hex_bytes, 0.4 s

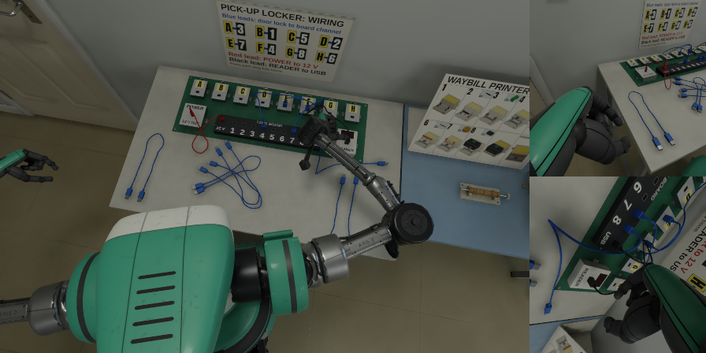R 245 891 443, 88 47 10, -42 66 63, 18, tips 15 24 124, 15 70 126, 6 44 75, -10 40 66, -21 39 59. L -633 846 297, 60 79 -11, -25 5 -97, 9, tips 15 -29 124, 15 -64 126, 7 -43 74, -10 -40 66, -21 -39 59. Base. Camera 1061, 0 95 32, 100 0 0

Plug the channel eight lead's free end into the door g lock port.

82A6CAB148F59BBD7BD07800800800800800800800800800800800800800800800800800800800800800E6E800800800800800800800800800800800800800800800800800800
